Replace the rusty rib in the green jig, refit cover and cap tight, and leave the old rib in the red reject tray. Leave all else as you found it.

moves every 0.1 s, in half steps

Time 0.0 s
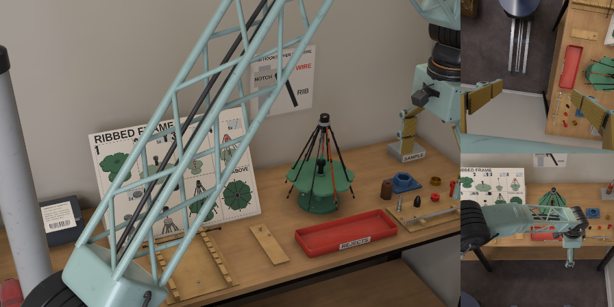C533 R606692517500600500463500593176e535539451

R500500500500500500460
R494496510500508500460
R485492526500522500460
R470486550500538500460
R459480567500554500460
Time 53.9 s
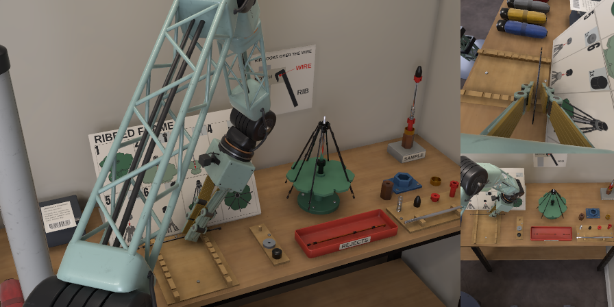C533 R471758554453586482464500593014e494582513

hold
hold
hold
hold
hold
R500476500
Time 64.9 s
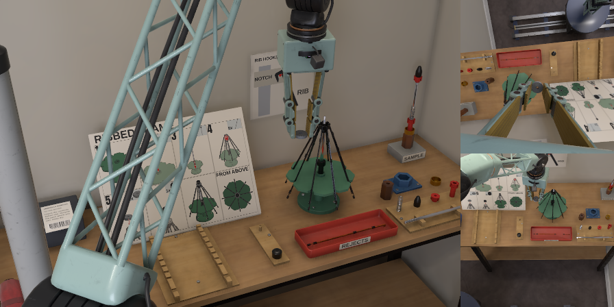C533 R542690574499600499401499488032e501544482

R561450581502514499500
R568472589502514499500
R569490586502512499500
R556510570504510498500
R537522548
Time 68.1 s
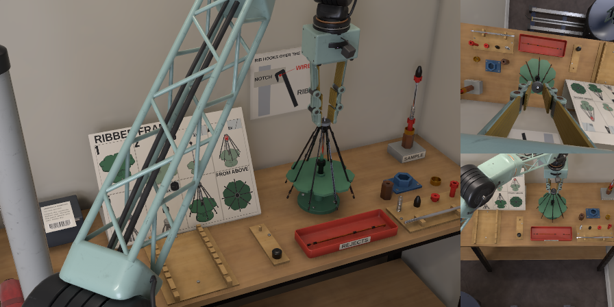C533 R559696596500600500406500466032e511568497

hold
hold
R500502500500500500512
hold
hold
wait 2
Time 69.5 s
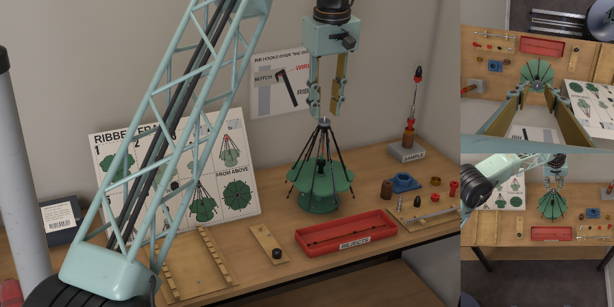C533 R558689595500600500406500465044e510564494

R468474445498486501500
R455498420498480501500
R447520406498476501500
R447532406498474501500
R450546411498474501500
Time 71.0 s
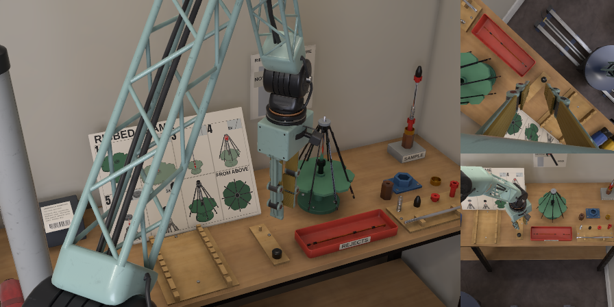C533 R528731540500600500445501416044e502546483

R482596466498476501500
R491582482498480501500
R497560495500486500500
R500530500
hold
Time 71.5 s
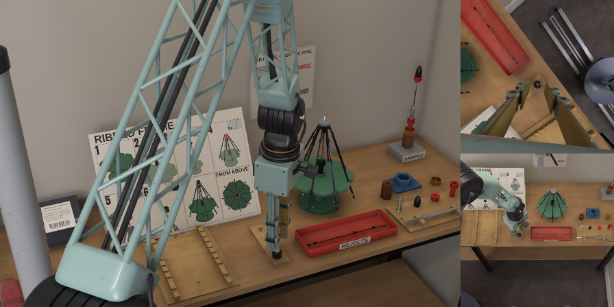C533 R525748536500600500458500409044e505557491

hold
hold
hold
R500514500
R498528501
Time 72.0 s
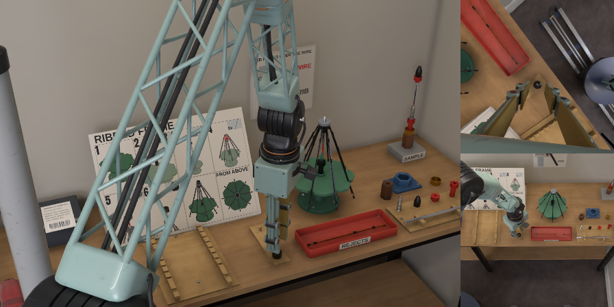C533 R525750535500600500458500409044e505557492

R500536500
R500530500
R499526498
R500522500
R500512500
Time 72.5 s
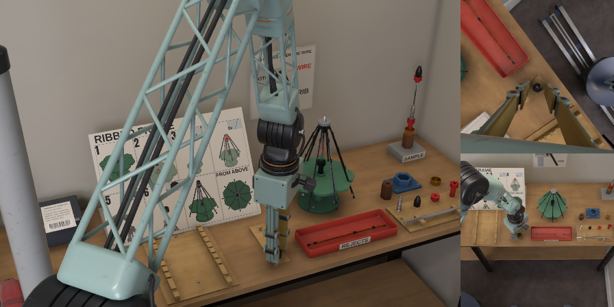C533 R525757536500600500458500409044e507563496

hold
hold
R500500500500500500460
R500502500500500500460
R500500500500500500460
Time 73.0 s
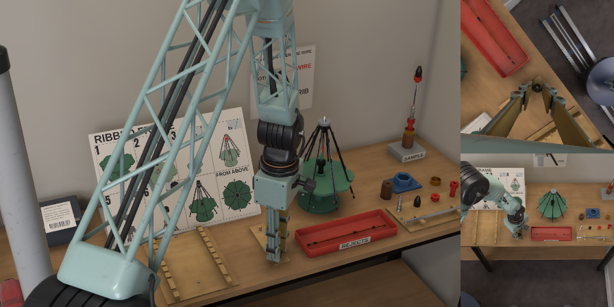C533 R525758536500600500458500409025e507563496

R500500500500500500469
hold
hold
hold
hold
R500472500
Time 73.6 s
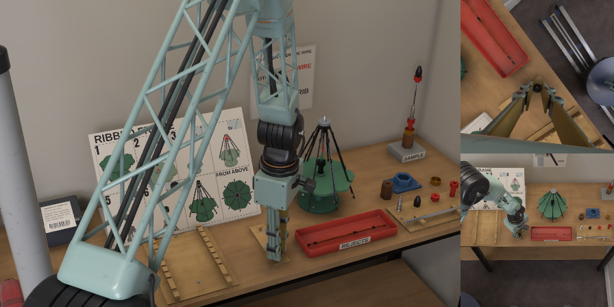C533 R525758536500600500458500409024e507563496

R501440502
R505406509500496500500
R511394521498490501500
R520392537498482501500
R530398552498478501500
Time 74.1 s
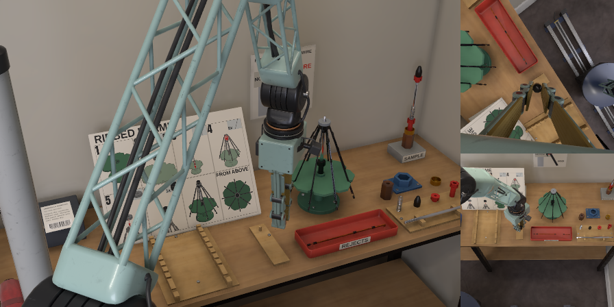C533 R528733541501600501466501406024e503549485

R535406561498474501500
R536406563498472501500
R534406563500472500500
R536406563500474500500
R537406564500472500500
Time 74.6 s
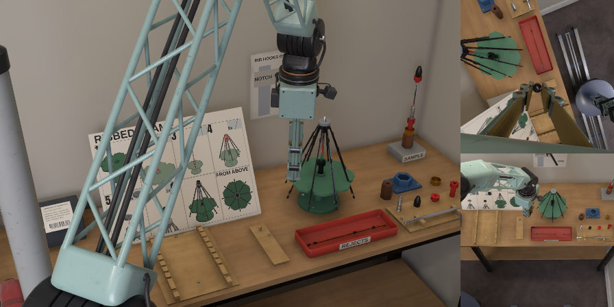C533 R537709557500600499490499401024e501543480

R537408564500472500500
R539412568502472499500
R541418573502472499500
R547432584502470499500
R553448594502470499500
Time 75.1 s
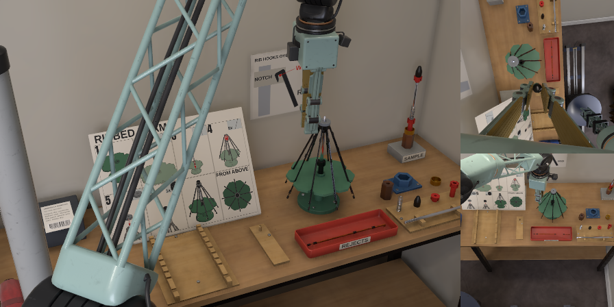C533 R547687575500600499516499401024e503545481

R556470600502470499500
R556488600502472499500
R546508582504478498500
R534522559504484498500
R516524530
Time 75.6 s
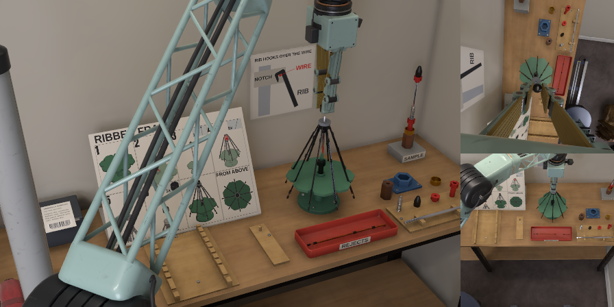C533 R559686595499600498535499406024e510564495

R507520512
hold
R500502500
hold
hold
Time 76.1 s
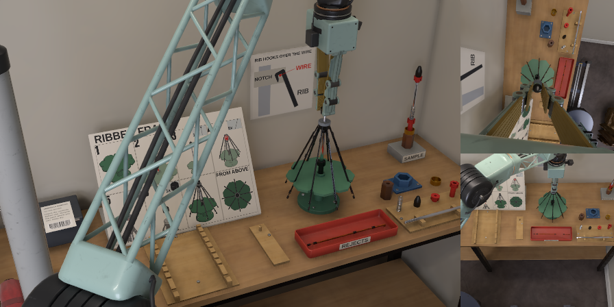C533 R559688596500600500535500406024e511565495

hold
hold
R499506498500486500500
R499510498500472500500
R499512498500464500500
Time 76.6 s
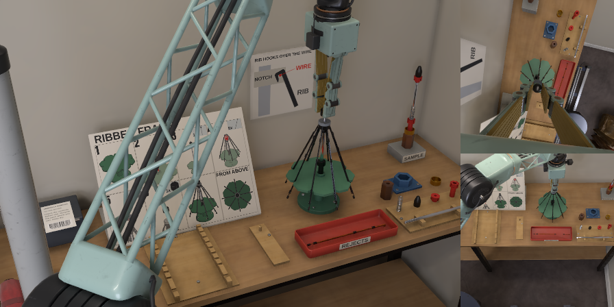C533 R559690595500600500546500411024e511565495

R500510500500462500500
R500508500500462500500
R500506500500464500500
R500506500500470500500
R500508500500476500500
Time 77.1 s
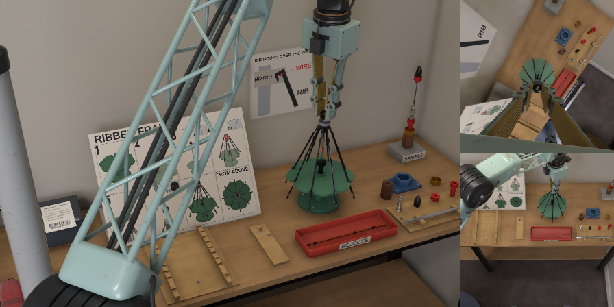C533 R559692595500600500571500430024e511566496

R500510500500482500500
R500510500500486500500
hold
hold
hold
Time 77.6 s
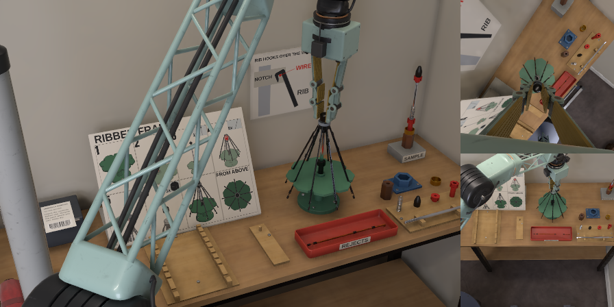C533 R559693595500600500577500436024e511566496

R500504500500534500500
R500502500500568500500
R500502500500586500500
R500502500500586500500
R500502500500586500500
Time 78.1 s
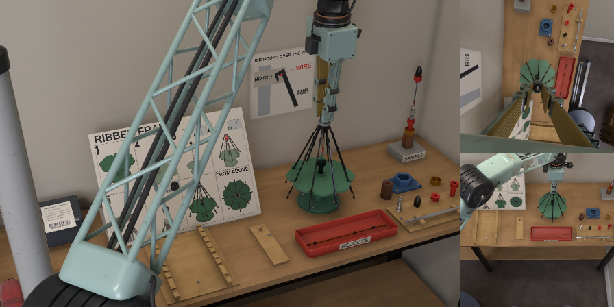C533 R559693595500600500526500403024e511566496

R500502500500586500500
R500502500500586500500
R500502500500586500500
R500502500500584500500
R500502500500584500500
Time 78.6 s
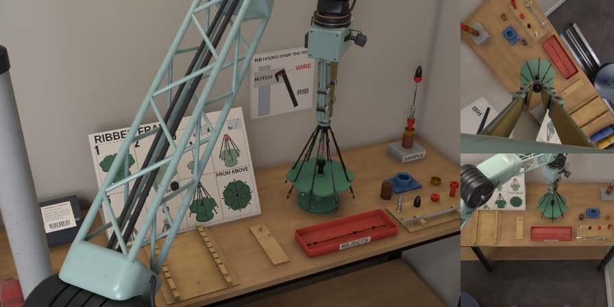C533 R559693595500600500452500412024e511566496

R499502498500584500500
R499502498500584500500
R499502498500586500500
R499502498500586500500
R499502498500584500500
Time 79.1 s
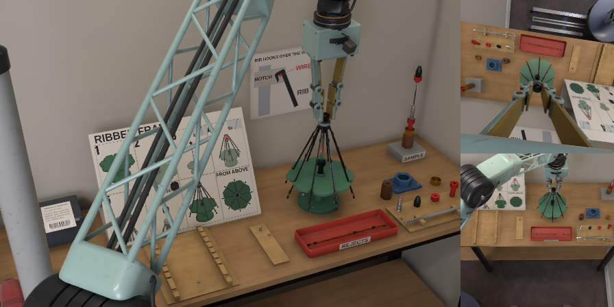C533 R559693596500600501404500471024e511566496

R499502498500584500500
R499502498500584500500
R499502498498584501500
R499502498498586501500
R498502496500586500500
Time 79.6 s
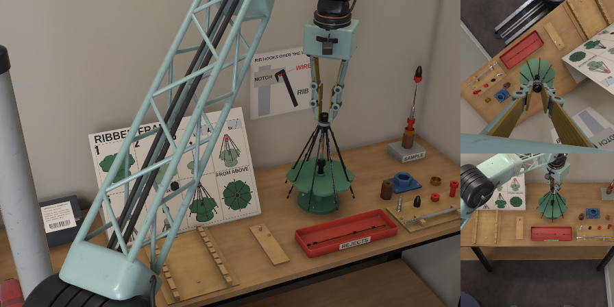C533 R559693596500600500408500538024e511566496

R498502496500584500500
R496502497498584501500
R497502499498584501500
R496502497498586501500
R496502497498584501500
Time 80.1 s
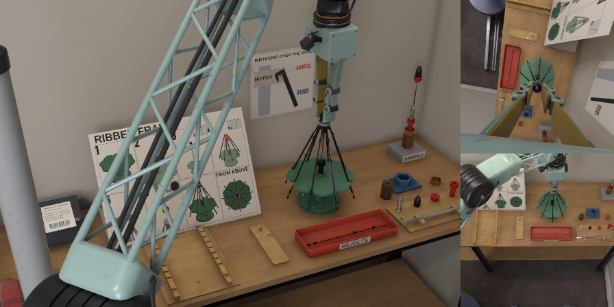C533 R559693595501600500467500594024e511566496

R497502499500584500500
R497502499501584502500
R497502499501586502500
R497502499499586503500
R497502499500584500500
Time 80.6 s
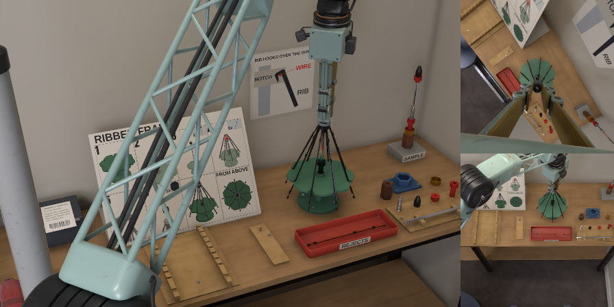C533 R559693595500600500542500591024e511566496

R497502499500584500500
R497502499501584502500
R498502501501586502500
R497502499500584500500
R498502501500584500500
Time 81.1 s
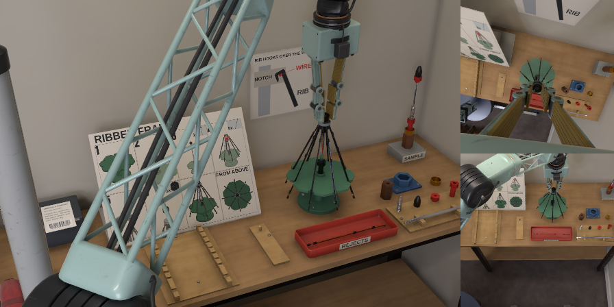C533 R559693595500600500590500544024e511566496

R498502501501584502500
R498502501500584500500
R498502501500576500500
R498502501500544500500
hold
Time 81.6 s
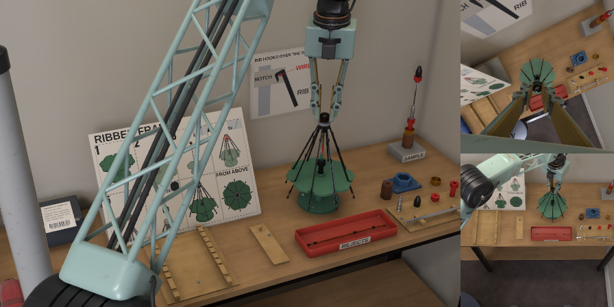C533 R559693595500600500598500479024e511566496

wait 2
R498502501500498500510
R498502501500498500509
hold
R500502500
R502500499500498500500
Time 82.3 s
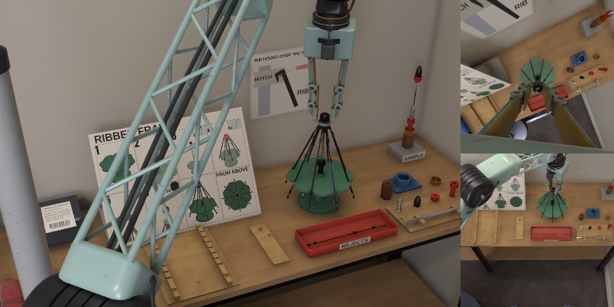C533 R558694595500600500598500480033e511566496

R502498499500472500500
R500498500500440500500
R500498500500418500500
R500498500500414500500
R500500500500414500500
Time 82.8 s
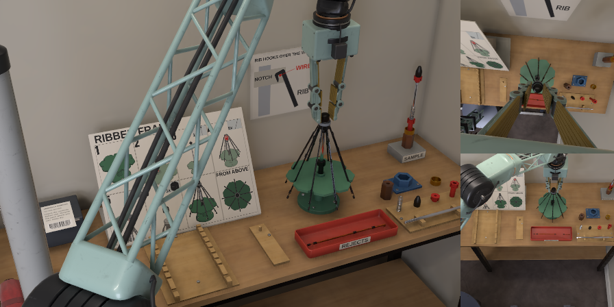C533 R559693595500600500595500531033e511566496

R500500500500414500500
R500500500500414500500
R500500500500414500500
R500500500500414500500
R500500500498414501500
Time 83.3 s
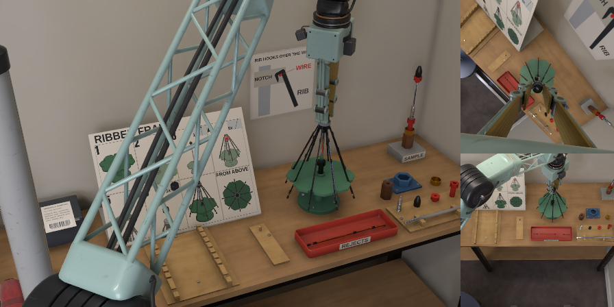C533 R559693595500600500539500592033e511566496

R500500500498416501500
R500500500500414500500
R500500500500414500500
R500500500500414500500
R498500501500414500500
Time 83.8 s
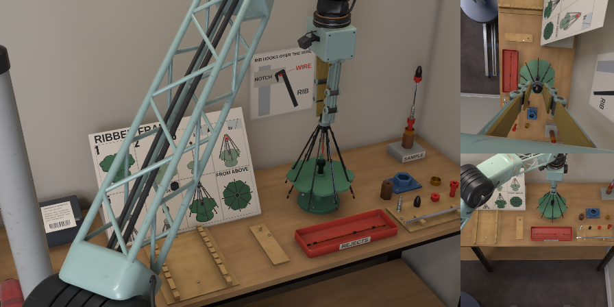C533 R559693595500600500471500596033e511566496

R500500500500414500500
R500498500500416500500
R500500500500416500500
R500500500500414500500
R500500500500414500500
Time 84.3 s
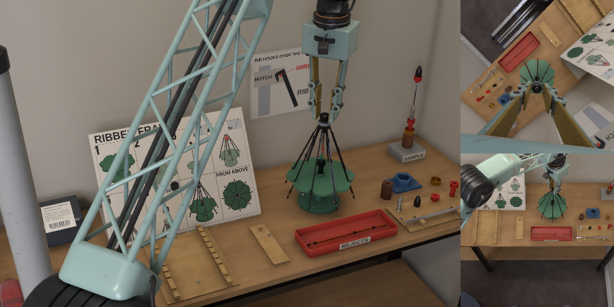C533 R559693595500600500409500541033e511566496

R500500500500414500500
R500500500500416500500
R500500500500416500500
R500500500500414500500
R500500500500414500500
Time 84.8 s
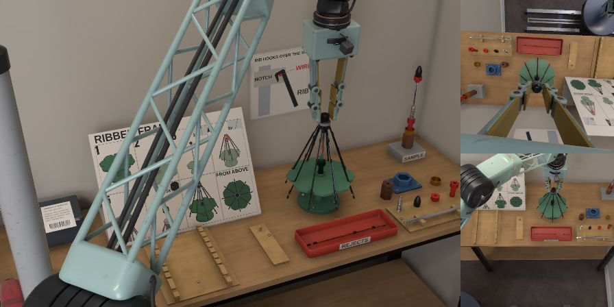C533 R559693595500600500404500473033e511566496

R500500500500414500500
R500500500500414500500
R500500500500416500500
R500500500500416500500
R501500502500414500500
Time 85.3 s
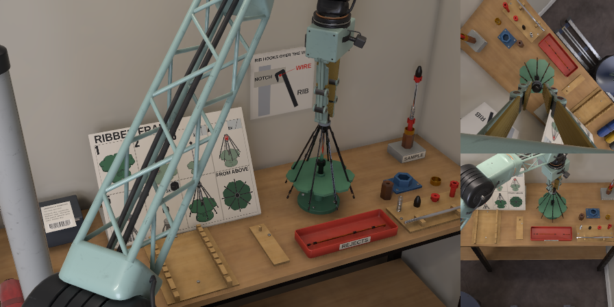C533 R559693595500600500456500410033e511566496

R500500500500420500467
R500500500500448500500
hold
hold
hold
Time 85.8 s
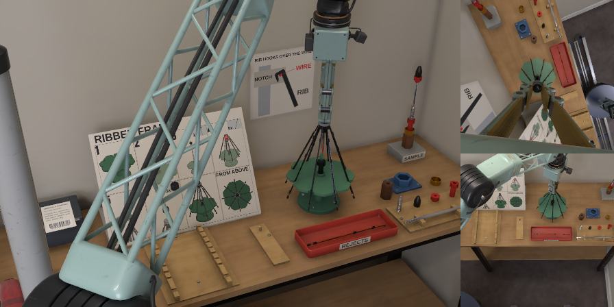C533 R559693595500600500486500401024e511566496

hold
R500500500500506500500
R500500500500534500500
R500500500500566500500
R499500498500584500500
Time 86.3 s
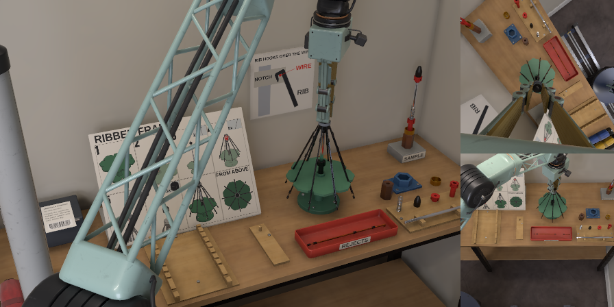C533 R559693595500600500463500407024e511566496

R499500498500586500500
R499500498500586500500
R499500498500586500500
R499500498500584500500
R499500498500586500500
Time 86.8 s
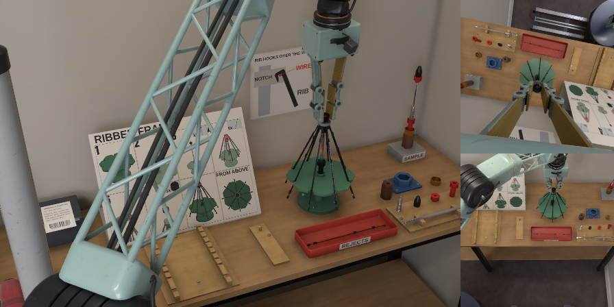C533 R559693596500600500409500459024e511566496

R499500498500586500500
R499500498500586500500
R499500498500584500500
R499500498500586500500
R499500498500586500500
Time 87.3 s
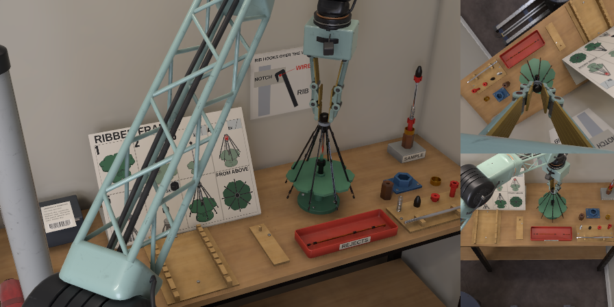C533 R559693596500600500409500542024e511566496

R499500498500586500500
R497500499500586500500
R497500499500586500500
R497500499500584500500
R497500499500584500500
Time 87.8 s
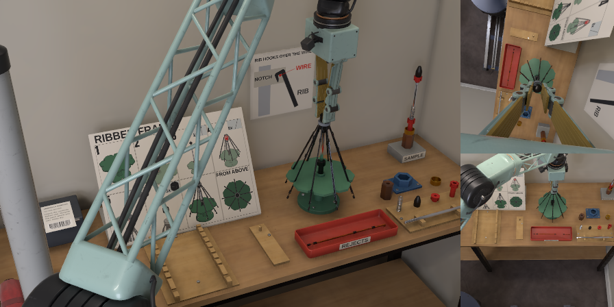C533 R559693595500600500458500591024e511566496

R497500499498586501500
R497500499498586501500
R497500499500586500500
R497500499500584500500
R497500499500584500500
